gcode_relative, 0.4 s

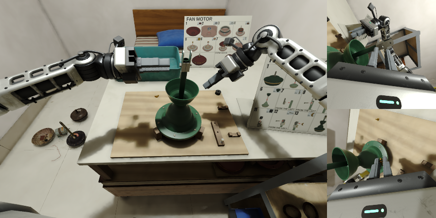R 544 -96 187, -2 59 -81, 68 -58 -44, 10. L 448 55 314, 17 -99 1, -58 -10 81, 20. Base. Head 8 49. Camera 117 11 513, 65 10 -75, 15 -99 0

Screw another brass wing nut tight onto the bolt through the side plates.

T1 G91 G1 X-8.1 Y13.9 Z56.5 A16.0 B-0.8 C2.6 S0.0
